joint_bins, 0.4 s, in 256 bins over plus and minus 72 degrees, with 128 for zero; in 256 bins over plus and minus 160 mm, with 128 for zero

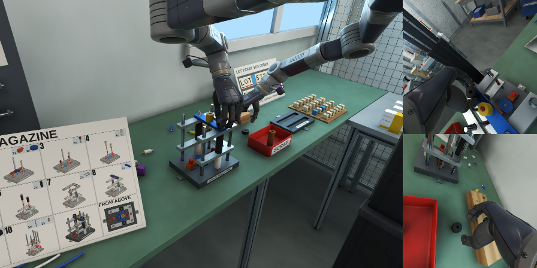R joints 53 50 -101 40 117 -44 -92, 504 -290 61, 0 0 -100, 53 85 0, 43, tips 15 18 124, 24 76 126, 6 76 125, -10 40 66, -21 39 60. L joints -6 68 -101 50 102 -96 -142, 382 -3 201, 0 0 -100, 95 -32 1, 27, tips 16 -25 125, 24 -67 125, 7 -68 125, -9 -42 57, -22 -41 51. Torso joints 809. Base. Camera -126 557 608, 62 -59 -52, -66 -75 5

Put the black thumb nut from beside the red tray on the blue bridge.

128 128 128 128 128 128 128 114 128 128 128 128 128 128 128 128 128 128 128 128 128 128 128 160 120 133 151 133 160 192 97 128 131 128 128 125 128 128 125 128 128 129 129 128 128 128 127 128 128 128
